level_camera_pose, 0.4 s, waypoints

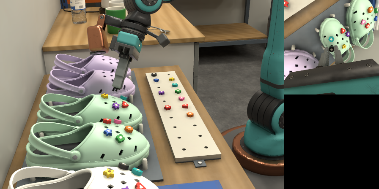R -71 345 830, -31 86 -41, -9 -45 -89, 16. Camera 446, -1 41 91, 100 3 0
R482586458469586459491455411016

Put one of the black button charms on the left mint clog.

R481588456469586459491455411000
